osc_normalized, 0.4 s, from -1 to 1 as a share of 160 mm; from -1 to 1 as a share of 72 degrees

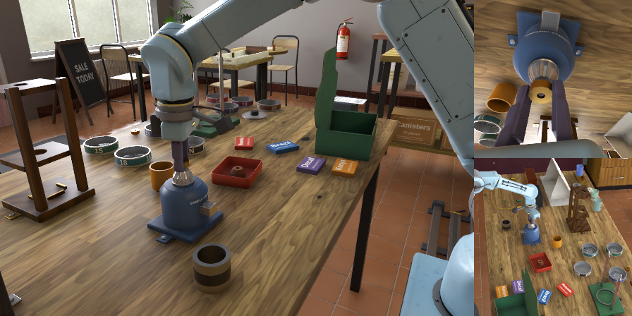R 585 120 136, 1 1 -100, -38 92 0, 25. Camera 181 581 401, 48 -79 -39, -86 -52 -1

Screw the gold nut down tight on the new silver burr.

[0.066, -0.001, -0.001, 0.001, 0.007, -0.675, 0.52]
